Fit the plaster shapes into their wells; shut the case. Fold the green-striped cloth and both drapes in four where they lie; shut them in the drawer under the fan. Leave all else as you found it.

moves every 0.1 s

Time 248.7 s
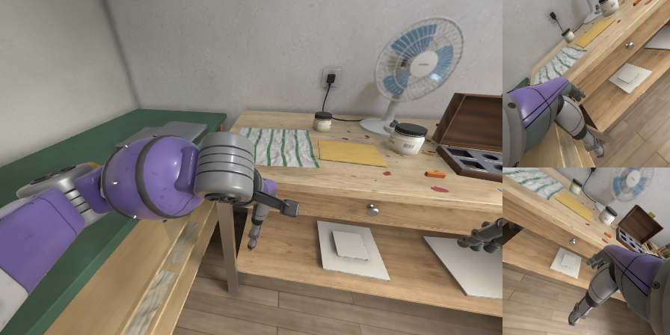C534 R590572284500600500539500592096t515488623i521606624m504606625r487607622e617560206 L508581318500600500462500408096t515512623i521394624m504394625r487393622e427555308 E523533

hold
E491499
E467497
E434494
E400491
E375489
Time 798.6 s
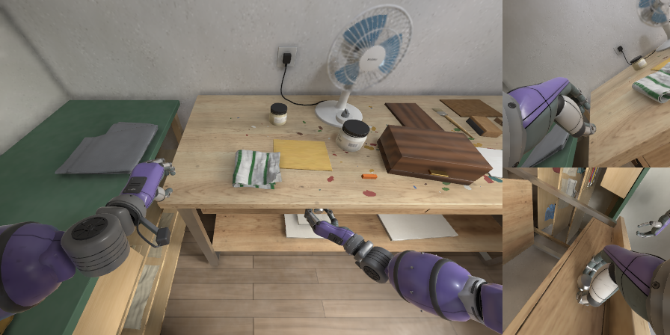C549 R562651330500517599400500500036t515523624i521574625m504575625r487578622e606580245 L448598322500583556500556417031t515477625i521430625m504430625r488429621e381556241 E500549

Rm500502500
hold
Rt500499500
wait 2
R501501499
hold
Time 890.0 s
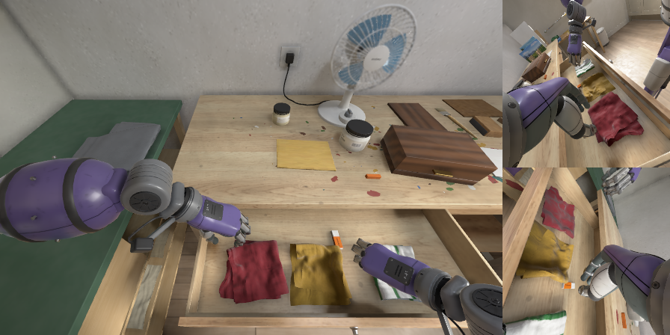C549 R575626282528585544415501553011t515534624i521560625m504560625r488561621e628530223 L487611289500600500400500500036t515479624i521428625m504427625r487427622e393553269 E500549

R504503492512504493500t500499500i500500501
R505502489512501493500t500501500m501500500r500499500
R506500485512497493500m500499500
R507499482511494494500i500499499r500499500
R507498480511493494500
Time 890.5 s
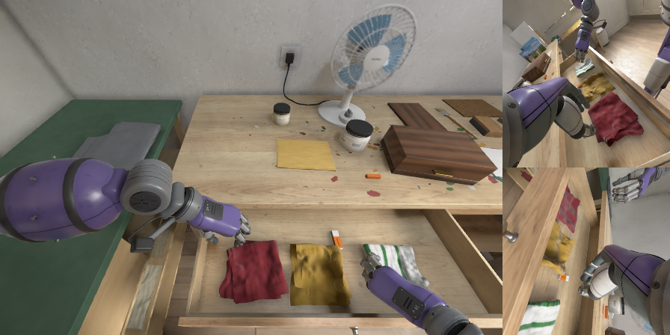C549 R578626275535570562414499550009t515535625i521559625m504559625r488560621e628533223 L487611289500600500400500501036t515479624i521428625m504427625r487427622e393553269 E500549

R507498480511493494500t500501500r500499500
R507499479511493493500
R507499477511492493500i500499500m500499500r500499500
R507500472510491495500
R508501466508489497500r500499500
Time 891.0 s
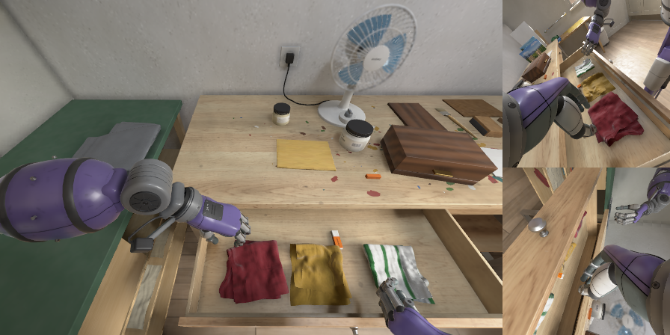C549 R581625262531553579407500537007t515536625i521557625m504558625r488558621e628534222 L487611289500600500400500501036t515479624i521428625m504427625r487427622e393553269 E500549

R508501462507487498500
R507502462507487498500t500501500
R507504462507487498500t500504499i500499500m500499500
R506507466507488498500t500501500
R505519476508489498500
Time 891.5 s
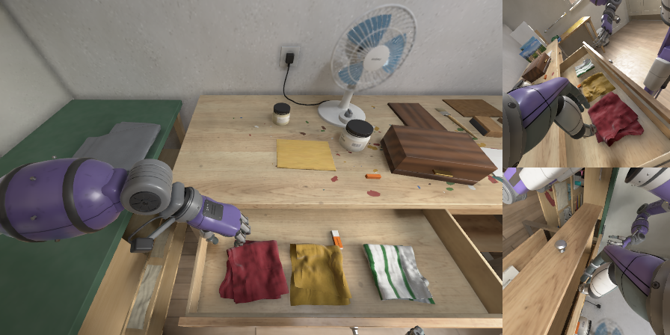C549 R584627243513541590401500514004t515538624i521557625m504557625r488558621e628538222 L487611289500600500400500500036t515479624i521428625m504427625r487427622e393553269 E500549

R504531488508491499500
R504538496508492499500
R503540499508493499500
R501536504506495499500
R501531507504497499500
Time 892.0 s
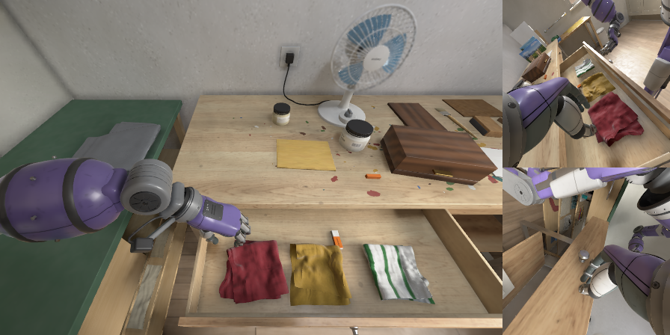C549 R585645242501528596400499501004t515537624i521556625m504557625r488558621e621561225 L487611289500600500400500500036t515479624i521428625m504427625r487427622e393553269 E500549

R501523508503499499500
R500516507502500500500
R500508504501500500500
hold
R500501500
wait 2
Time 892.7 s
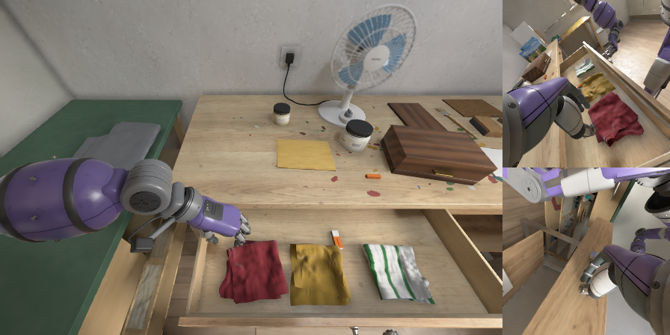C549 R585651245500525597400500500004t515537624i521556625m504557625r488558621e618569226 L487611289500600500400500500036t515479624i521428625m504427625r487427622e393553269 E500549

R500500502
R500500504
R500500505
R500500504
R501500505r500500501
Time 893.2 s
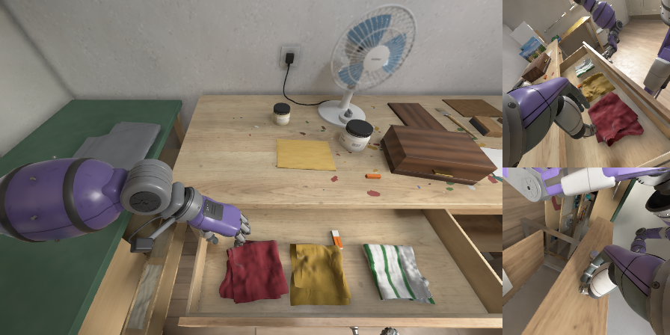C549 R585651246500525597400500500004t515537624i521556625m504556625r488557621e618568226 L487611289500600500400500501036t515479624i521428625m504427625r487427622e393553269 E500549

R501500507
R501500509
R501500509
R501500510
R501500510
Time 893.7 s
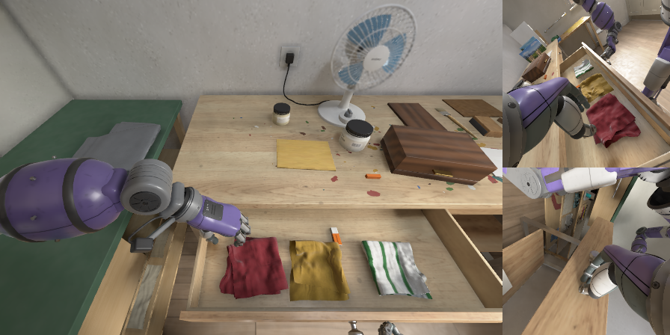C549 R585651249499525597400500500005t515537625i521556625m504556625r488557622e618567227 L487611289500600500400500501036t515479624i521428625m504427625r487427622e393553269 E500549

R501500512
R501500514
R501500517
R501500519
R501500521
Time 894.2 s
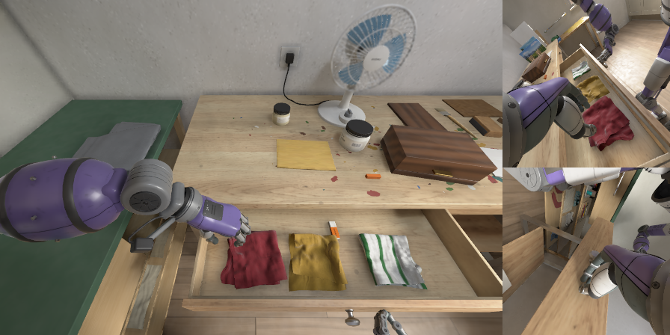C549 R585651255499525597400500500005t515537625i521556625m504556625r488557622e619566229 L487611289500600500400500500036t515479624i521428625m504427625r487427622e393553269 E500549

R501500523
R501500524r499500501
R501500525
R501499526
R501499527r500501500
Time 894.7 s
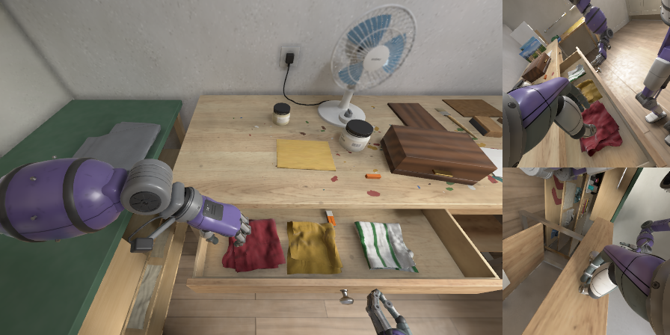C549 R585651266500525597400500500005t515537625i521556625m504556625r487557622e620564232 L487611289500600500400500500036t515479624i521428625m504427625r487427622e393553269 E500549

R501500526
R501500525
R501500525
R500500526e499498511
R500500526
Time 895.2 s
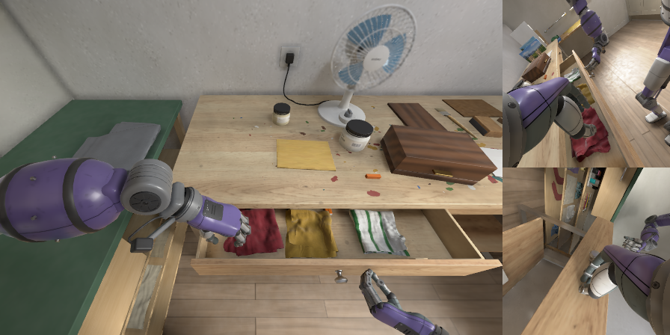C549 R585651278500525597400500500005t515537625i521556625m504556625r487557621e620563236 L487611289500600500400500500036t515479624i521428625m504427625r487427622e393553269 E500549

R501500526
R501500526
R501500526r500502501
R500500525
R500500525r500502502
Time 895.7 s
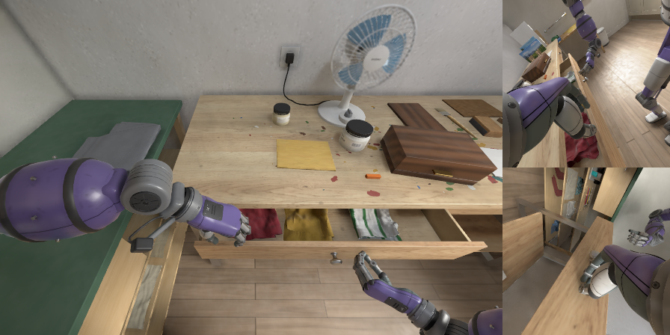C549 R585651290500525597400500500004t515537625i521556625m504556625r487557621e619564239 L487611289500600500400500501036t515479624i521428625m504427625r487427622e393553269 E500549

R500500526
R501500526
R501500526r500503501
R500500526r500503501
R500500526
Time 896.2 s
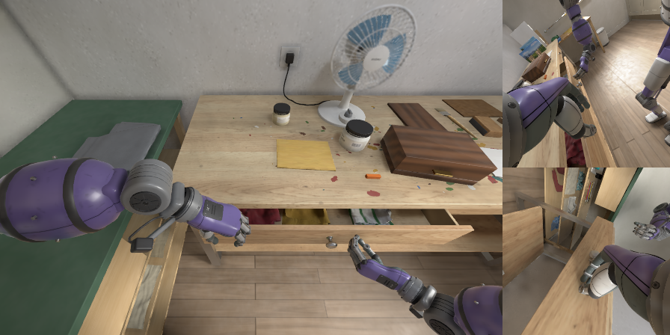C549 R586651302500525597400500500005t515537625i521556625m504556625r488557622e617564243 L487611289500600500400500501036t515479624i521428625m504427625r487427622e393553269 E500549

R500500526
R500500525
R500500525
R500500525
R500500524
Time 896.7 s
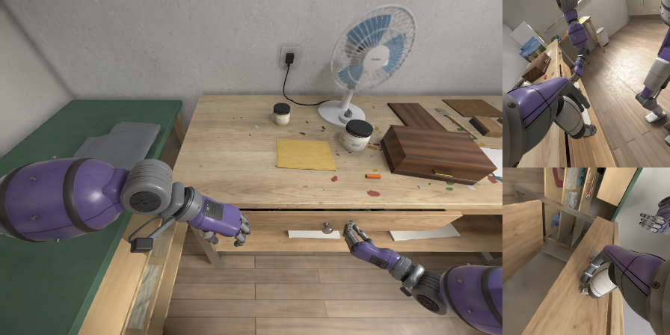C549 R586651314500525597400500500005t515537625i521556625m504556625r488557621e615566248 L487611289500600500400500501036t515479624i521428625m504427625r487427622e393553269 E500549

R500499522r499503501
R500500520
R500500518r499504501
R500499516
R500499514r500503502
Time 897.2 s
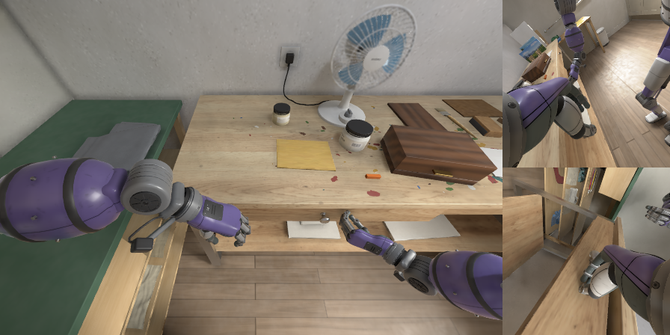C549 R586651322500525597400500500005t515537625i521556625m504556625r487557621e613567252 L487611289500600500400500501036t515479624i521428625m504427625r487427622e393553269 E500549

R500499511
R500499508
hold
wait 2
R499500503
R499500505r499503501
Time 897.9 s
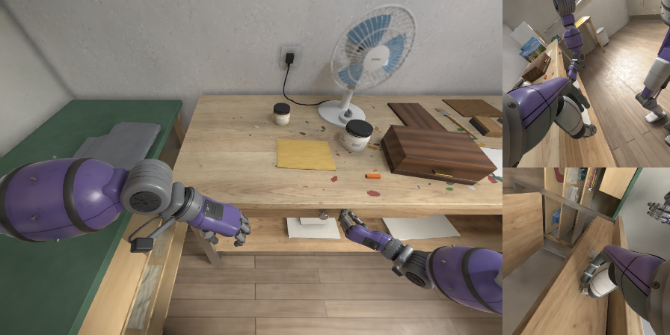C549 R586651325500525597400500500005t515537625i521556625m504556625r488557622e612568253 L487611289500600500400500500036t515479624i521428625m504427625r487427622e393553269 E500549

R500500506
R500500507
R500499508
R499499507
R500500505r500501500
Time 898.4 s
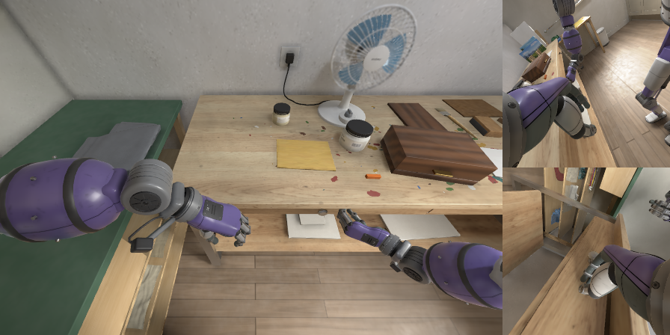C549 R586651328500525597400500500005t515537625i521556625m504556625r487560623e611568254 L487611289500600500400500500036t515479624i521428625m504427625r487427622e393553269 E500549

R500500504r501498499
R500500504r501497499
R500500504
R500500504
R500500504
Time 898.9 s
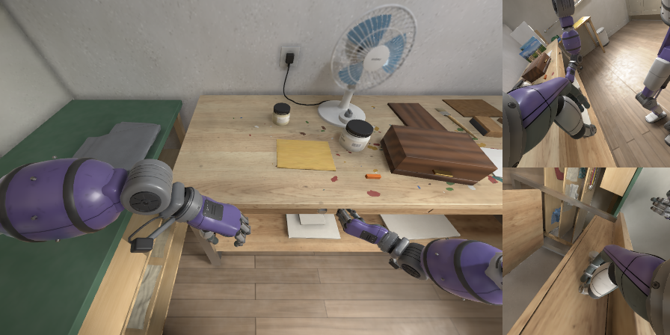C549 R586651330500525597400500500004t515537625i521556625m504556625r488557622e610569255 L487611289500600500400500501036t515479624i521428625m504427625r487427622e393553269 E500549

R500500503
R500500503
R500500504
hold
R501500505
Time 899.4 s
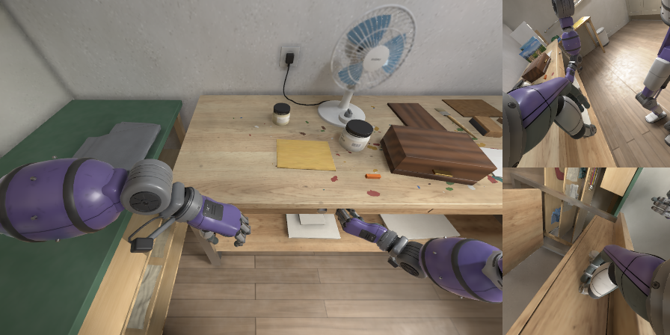C549 R585651331500525597400500499004t515537625i521556625m504556625r488556621e610569256 L487611289500600500400500501036t515479624i521428625m504427625r487427622e393553269 E500549

R501500506r499502501
R500500500500500500500m500501501
hold
hold
Rr500502501
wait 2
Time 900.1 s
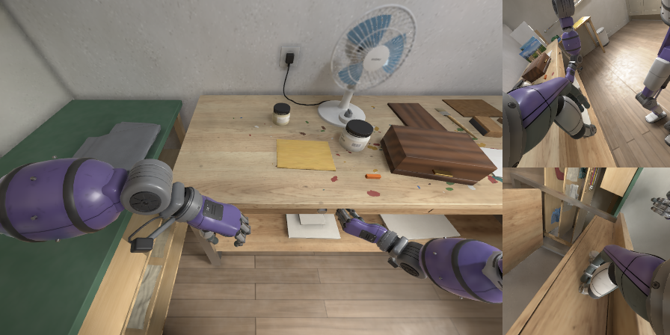C549 R585651330499525597400500499005t515537625i521556625m504556625r487557621e610569256 L487611289500600500400500500036t515479624i521428625m504427625r487427622e393553269 E500549

R501500497499501500500m500501500r500503501 L500500500t500501500i500499500m500499500r500499500
R501499491t500499500i500502501m500502500r500504501 L500499499t500502500i500498500m500498500r500498500
R500499485r500502500 L499498498t500503500i500497500m500497500r500497500
R500499481t500497500i500503500m500502500r500501499 L499497498i500498500m500498500r500498500
R500498479500501501500t500497500m500502500r500501499 L499497498t501504500i500497500m500497500r500497500
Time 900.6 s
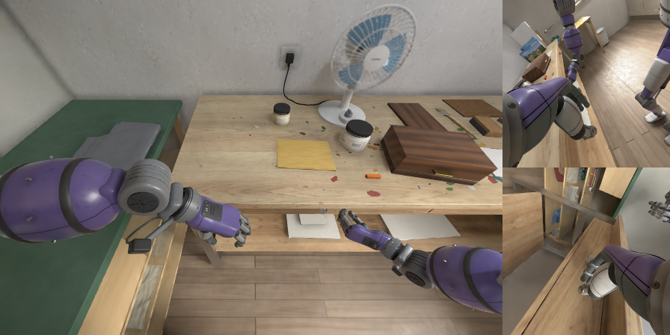C549 R586651324500525597400500500009t515535625i521559625m504559625r487560622e613567252 L487610288500600500400500501041t514481624i521425626m504424626r487424622e393553269 E500549

R500498479r500501500 L500497499t501502500m500498500
R500497480499500500500t500495500i500505500m500505500r500504500 L499497499t500504500i500496500m500496500r500496500
R500496480498500500500t500498500i500502500m500502500r500502500 L499498498t500502500i500498500m500498500r500498500
R500496480498500500500t500493500i500507500m500507500r500507500 L499498498t500504500i500496500m500496500r500496500
R500496480498500500500t500498500i500502500m500502500r500502500 L499497498t500502500i500498500m500499500r500498500
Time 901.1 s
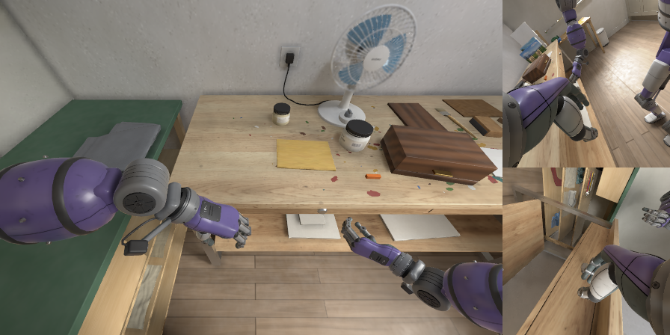C549 R586649313501528596400500501020t515529625i521564625m504564625r487565622e617563247 L486609287500600500400500500050t515486624i521420626m504420626r487420622e392552268 E500549

R500496480t500493500i500507500m500507500r500507500 L499497498t500505500i500496500m500496500r500496500
R500497480498499500500t500498500i500502500m500502500r500501500 L500498498t500502500i500498500m500499500r500498500
R500497480t500493500i500507500m500507500r500506500 L500498498t500505500i500496500m500496500r500496500
R500496480498500500500t500498500i500501500m500501500r500501500 L499497499t500502500i500498500m500498500r500498500
R500496479498500500500t500493500i500506500m500506500r500507500 L499497499t500504500i500496500m500495500r500496500
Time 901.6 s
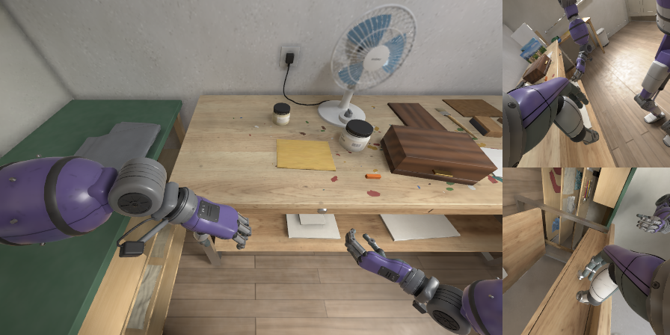C549 R585647302501531595400500501032t515523625i521570625m504570625r487571622e620559241 L486607286500600500400500500059t515490624i521416626m504416626r487415622e391552267 E500549

R500496480498500500500t500498500i500501500m500501500r500502500 L499497498t500502500i500498500m500498500r500498500
R499496480t500493500i500507500m500507500r500507500 L499498498t500504500i500496500m500496500r500496500
R500496480498500500500t500499500i500502500m500502500r500501500 L499498498i500498500r500498500
R500497482t500494500i500507500m500507500r500506500 L500498498t500504500i500496500m501496500r500496500
R500497486499500500500t500499500i500501500m500501500r500501500 L500498498
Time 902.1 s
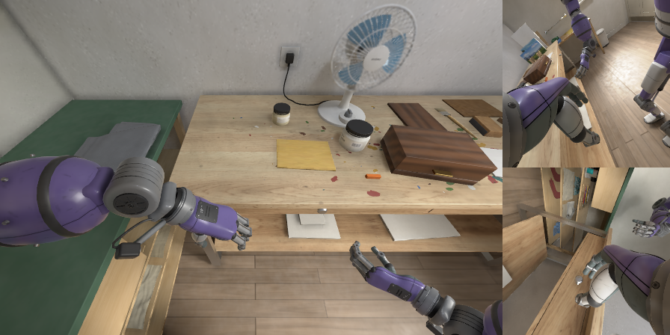C549 R585645292501534594400500501045t515517625i521577625m504577626r487577622e623555237 L486606285500600500400500501069t515495624i521411626m504411626r487411622e391551267 E500549

R500498489t500493500i500506500m500506500r500507500 Lt500503500
R501498492499500500500t500492500i500508500m500508500r500508500 L499499500i500499500m500499500
R500499496
R499500499m500504500
Ri500501500
